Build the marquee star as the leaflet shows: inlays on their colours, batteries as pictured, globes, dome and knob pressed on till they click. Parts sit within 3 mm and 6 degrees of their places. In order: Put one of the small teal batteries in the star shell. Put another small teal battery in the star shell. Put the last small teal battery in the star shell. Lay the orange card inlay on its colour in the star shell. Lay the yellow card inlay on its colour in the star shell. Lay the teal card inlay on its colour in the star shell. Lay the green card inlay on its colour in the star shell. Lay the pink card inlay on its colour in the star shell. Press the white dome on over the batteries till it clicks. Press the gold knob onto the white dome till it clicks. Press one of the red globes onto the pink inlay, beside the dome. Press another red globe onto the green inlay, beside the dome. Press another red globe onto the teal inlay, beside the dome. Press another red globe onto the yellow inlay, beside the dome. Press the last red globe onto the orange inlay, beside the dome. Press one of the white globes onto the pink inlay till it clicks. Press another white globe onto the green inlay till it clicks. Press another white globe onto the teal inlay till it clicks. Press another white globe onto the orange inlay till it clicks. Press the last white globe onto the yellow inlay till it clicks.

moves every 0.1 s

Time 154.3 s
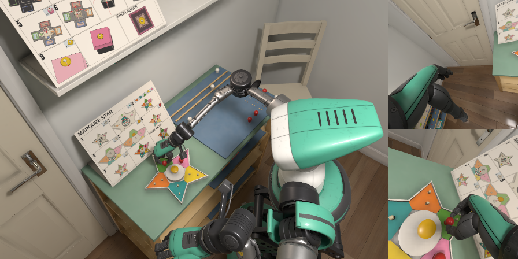C551 R455779424499600502401500488012t514527625i516562626m506545562r490543556l478542551e542714482 L485684299500600500600500497096t515512623i521394624m504394625r487393622l472396602e539701255

R501498500t500499500i500502500
R501493500t500496500i499506500m500500501r500500501l500500501
R501486501t500492500i499510500m500499505r500499502l500498503
R504479504t501494500i500510500m500499504r500498506l501497504
R510476509m500499507r500499504l500499504
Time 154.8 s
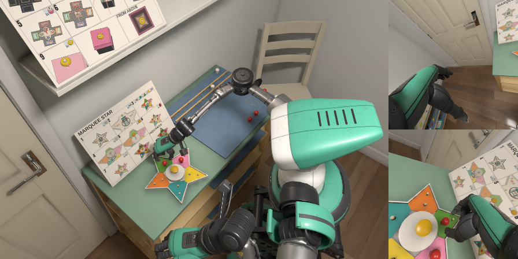C551 R456772425499600502401499488023t515520625i515573626m506544567r490541560l479540555e543712483 L485684299500600500600500497096t515512623i521394624m504394625r487393622l472396602e539701255

R519482518i500502500m500500506l500500503
R528491528m500500506r500500502l500500503e532495523
R535496535
R539499537m500500502r500500502
R540501538r500500502l501500501
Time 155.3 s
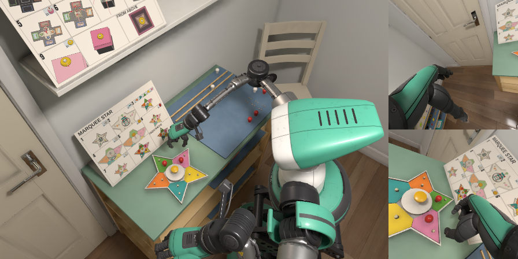C551 R471768439499600502401499488024t515519625i515574626m506544573r490541563l478540558e562711495 L485684299500600500600500497096t515512623i521394624m504394625r487393622l472396602e540701255

R540500539r500500502l501500501
R541500539
R541500538r500499501l500500501
R541500538r500499501
R541500538
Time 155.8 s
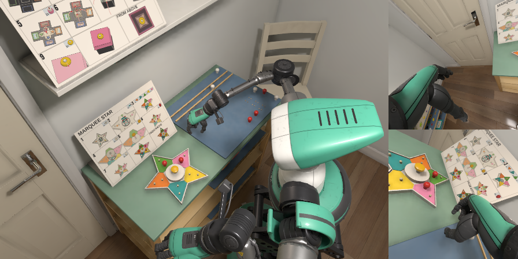C551 R495768462499600502401499488024t515519625i515574626m506544574r490540566l479539559e592716502 L485684299500600500600500497096t515512623i521394624m504394625r487393622l472396602e540701255

R541500538
R541500538e557511488
R541500538e555512485
R541500538499499499500e551514482
R541500539
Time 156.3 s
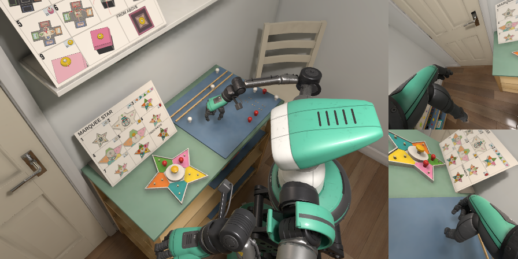C551 R517768482499600501401499487024t515519625i515574626m506544574r490540566l479539560e622722495 L485684299500600500600500497096t515512623i521394624m504394625r487393622l472396602e539701255

R542500538
R542500537
R541499537e533510475
R542500538e527510476
R542500537e522509478
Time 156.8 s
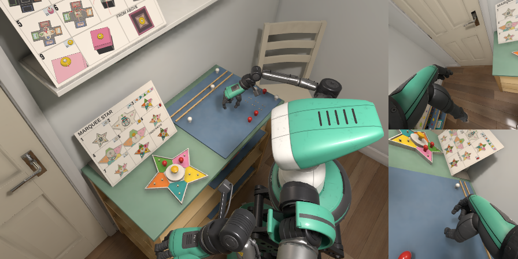C551 R540768501499600501401499487024t515519625i515574626m506544574r490540566l479539560e642727482 L485684299500600500600500497096t515512623i521394624m504394625r487393622l472396602e540701255

R542500537e517508481
R542500537e514508483
R542500536
R542500536
R542499536
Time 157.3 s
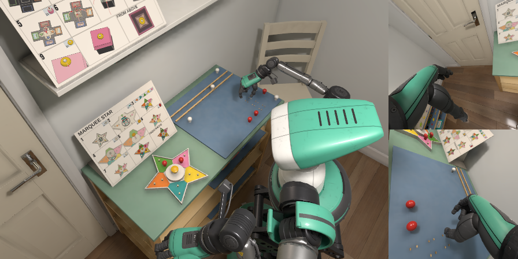C551 R563768520499600501401499487024t515519625i515574626m506544574r490540566l479539560e649730473 L485684299500600500600500497096t515512623i521394624m504394625r487393622l472396602e540701255

R542499536
R543500536e500503499
R543501535500501499500
R539505533
R535510529
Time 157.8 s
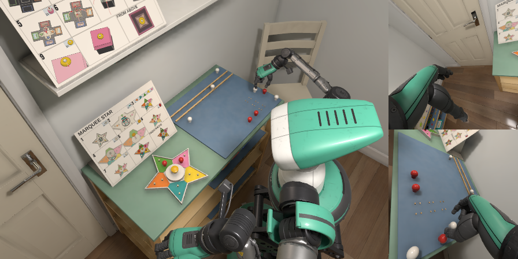C551 R585770538500600500401500488024t515519625i515574626m506544574r490540566l479539560e649731473 L485684299500600500600500497096t515512623i521394624m504394625r487393622l472396602e539701255

R526514521
R516514513
R507509506
hold
R500500500500500500500
hold
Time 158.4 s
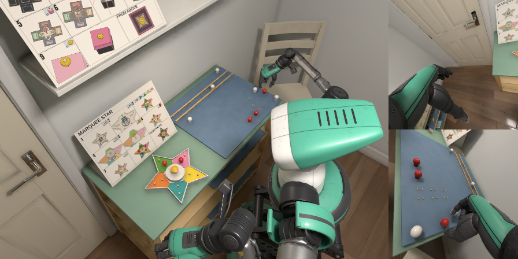C551 R591774543500600500401500488024t515519625i515574626m506544574r490540566l479539560e648732474 L485684299500600500600500497096t515512623i521394624m504394625r487393622l472396602e539701255

hold
R499507499t500503500i500495500
R499514499t500505500i500493500
R500515499t500505500i500493500
R500511500t500505500i500493500
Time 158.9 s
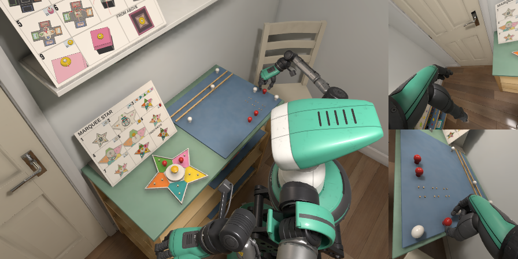C551 R591779543500600500401500488017t515524625i515568626m507544574r490540566l479539560e648733474 L485684299500600500600500497096t515512623i521394624m504394625r487393622l472396602e539701255

R500506500t499504500i500493500
R500503500t499505500i500493500
Rt500505500i501493500
R500500500t501503499i501495498
Rt501507498i502491497m500500499r500500499l500500499
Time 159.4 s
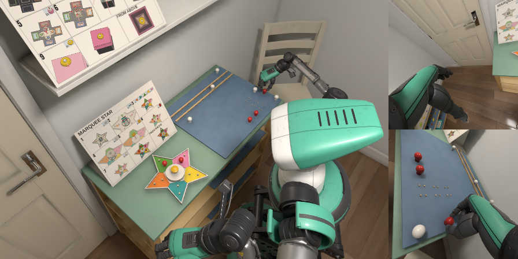C551 R591781543500600500401500488011t515527625i516561627m507544574r490540566l479539560e648733474 L485684299500600500600500497096t515512623i521394624m504394625r487393622l472396602e539701255

Rt501512497i502488496m500500497r500500497l501500497
hold
Rt501514497i501488496m500500497r500500497l501500497
R500499500m500500497r500500497
R500493500m500500497l500500498
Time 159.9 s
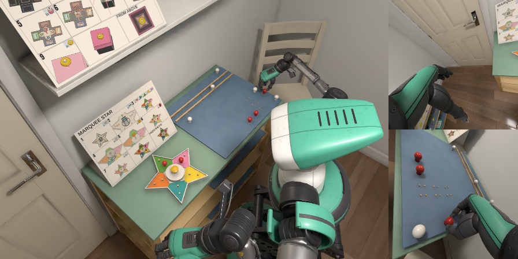C551 R591781543500600500401500488009t515528625i515560626m507544570r490540562l479540556e648733474 L485684299500600500600500497096t515512623i521394624m504394625r487393622l472396602e539701255

R499485499t502512497m500500497r500500497l500500498
R495472497
R488462493m500500497r500501497l500501498
R476462485500499500500e499492504
R466469477i502488496m500500497l500501498e498496504
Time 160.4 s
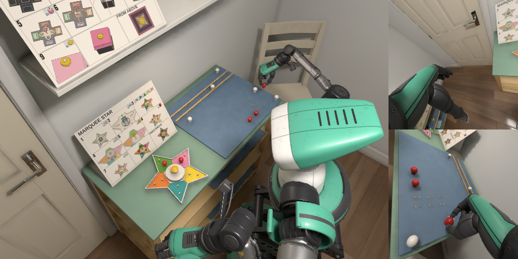C551 R585766540500600500401500487009t515528625i515560626m507544566r490541558l479540553e648729474 L485684299500600500600500497096t515512623i521394624m504394625r487393622l472396602e539701255

R458482472500498500500m500500497r500501499
R455493469
R454499467
R455500466500499500500t502513497m500501500r499501499l500501499
R456500466500498501500e493499508
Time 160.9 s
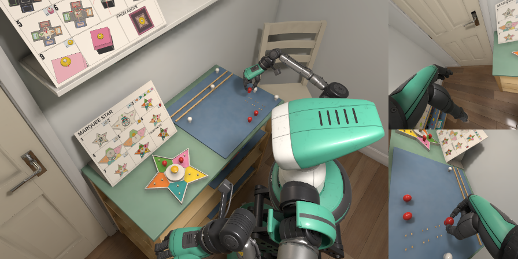C551 R562761524501600501401501485010t515528625i516560626m507544563r490542557l478541551e647728477 L485684299500600500600500497096t515512623i521394624m504394625r487393622l472396602e540701255

R457499465500498501500e491499510
R458500464e487497513
R459500463500498501500e486495514
R460500462e485493515
R461500462e480493517
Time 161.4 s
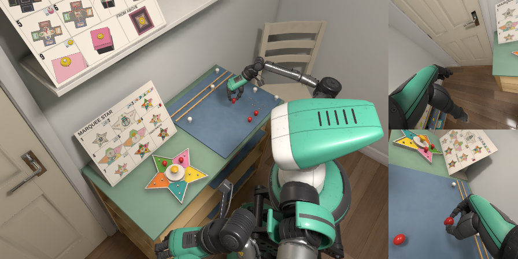C551 R539761504500600501402500482010t515528625i516560626m507545563r490542556l478542551e640725484 L485684299500600500600500497096t515512623i521394624m504394625r487393622l472396602e540701255

R462500461500499500500e479494518
R463500460500498500500
R464499459500498501500
R465499459
R466500458500499501500
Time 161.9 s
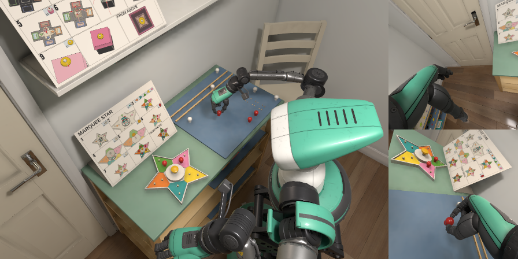C551 R519761483500600501402500480010t515528625i516560626m507545563r490542556l478542551e625721494 L485684299500600500600500497096t515512623i521394624m504394625r487393622l472396602e539701255

R467500457500498501500
R468500457
R469500456500498500500
R470499455
R471499454500499501500
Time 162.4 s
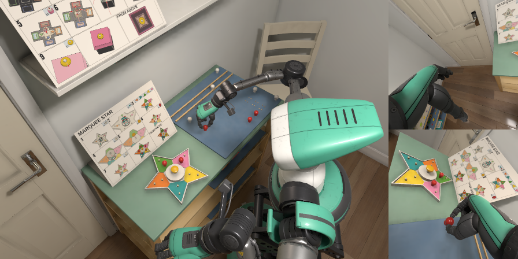C551 R501761460500600502403501477010t515528625i516560626m507545563r490542556l478542551e601716502 L485684299500600500600500497096t515512623i521394624m504394625r487393622l472396602e539701255

R472500453500499501500e448492502
R473500453500498501500e447491497
R473499452e445491492
R475500451500499500500e444493487
R476500451500499500500e447491483
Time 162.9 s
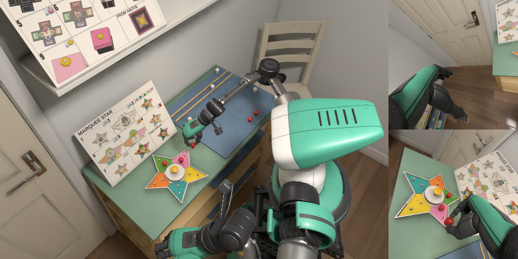C551 R486761434500600502403500474010t515528625i516560626m507545563r490542556l478542551e571712499 L485684299500600500600500497096t515512623i521394624m504394625r487393622l472396602e539701255

R476500450500498501500
R477499449
R479501448500499501500t503513496r500501500
R481504451500498501500e458497469
R483508456
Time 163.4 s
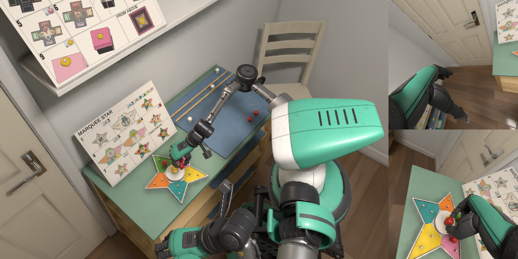C551 R474762407499600502404500471010t516528624i516560626m507545563r490543556l478542551e545709484 L485684299500600500600500497096t515512623i521394624m504394625r487393622l472396602e540701255

R488512468
R493513480
R498509491
R500503498
hold
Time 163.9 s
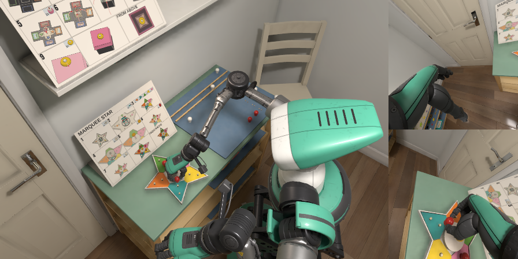C551 R471767397499600502404500471010t516528624i516560626m507545563r490543556l478542551e537711477 L485684299500600500600500497096t515512623i521394624m504394625r487393622l472396602e539701255

hold
R500509501499499500500
R500519502498499501500
R500522502
R501519501
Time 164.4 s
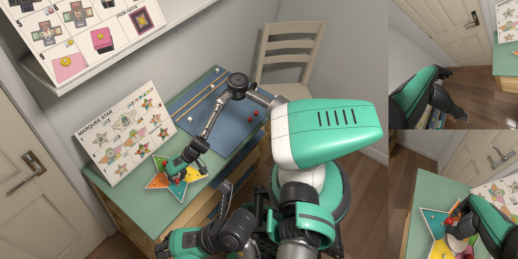C551 R470773397498600501405498470010t516528624i516560626m507545563r490543556l478542551e538715478 L485684299500600500600500497096t515512623i521394624m504394625r487393622l472396602e539701255

R501515499e499503498
R500511499
R500507500
R500505500
R500502501
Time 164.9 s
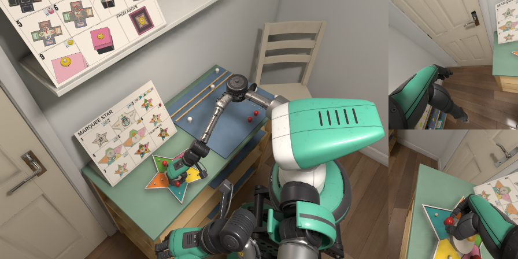C551 R471779397498600501405498470010t516528624i516560626m507545563r490543556l478542551e538717477 L485684299500600500600500497096t515512623i521394624m504394625r487393622l472396602e540701255

hold
R500501500
Rt501513497
Rt501516496i503485495
Rt502526491i505475489m500500501r500500501l501500501
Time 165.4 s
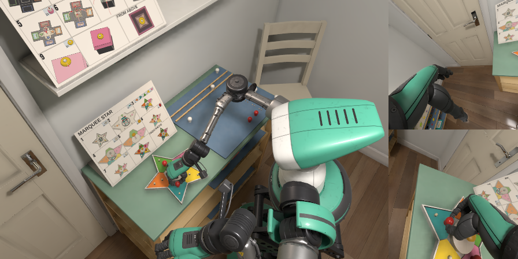C551 R470779397498600501405498470010t516528624i516560626m507545563r490543556l478542551e538717477 L485684299500600500600500497096t515512623i521394624m504394625r487393622l472396602e540701255

R500502500t503534486i506468484
Rt504534486
R500503501m500500499r500500499
R500504501i506468484l500500499
R500506501
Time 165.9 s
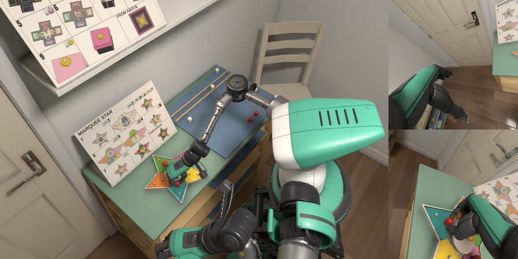C551 R471779397497600501405498470008t515529624i516559626m507545563r490543556l478542551e538717477 L485684299500600500600500497096t515512623i521394624m504394625r487393622l472396602e540701255

R500510500
R500513500
R500513501i506467483
hold
R499507501
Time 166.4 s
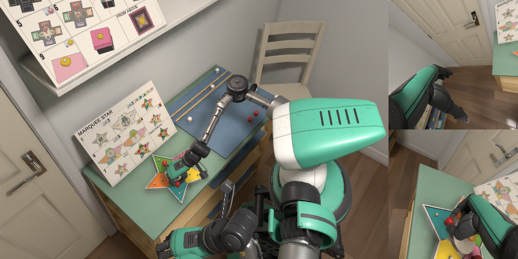C551 R471779397497600500405497470008t515529624i516559626m507545563r490543556l478542551e538718477 L486684299500600500600500497096t515512623i521394624m504394625r487393622l472396602e540701255

R499501501
R499498501
R500497501
R500496501
hold
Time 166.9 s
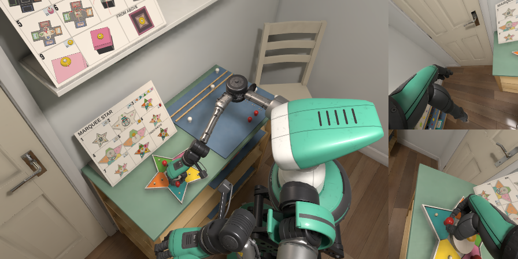C551 R470778397498600501405498470008t515528624i516559625m507545563r490543556l478542551e538717477 L485684299500600500600500497096t515512623i521394624m504394625r487393622l472396602e540701255

hold
hold
R500501500t503526491i505475489
R500502500t501509498i502491497
Rt500499500i500501500
Rt500499500i500501500
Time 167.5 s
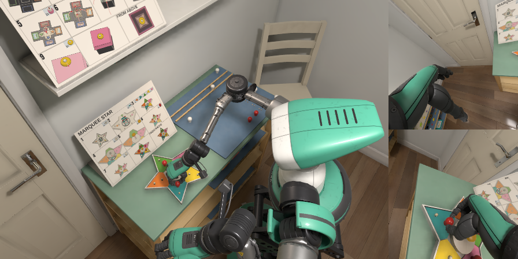C551 R470779397498600501405498470011t515527624i516560626m507545563r490543556l478542551e538717477 L485684299500600500600500497096t515512623i521394624m504394625r487393622l472396602e540701255

Rt500499500i499501500
R500498500t500498500i500501500
R500493500t501495499i500507499m500500502r500499501l500499501
R501486501t500491499i500513499r500497503
R503479506t500494500m499499507r500498506l501498505
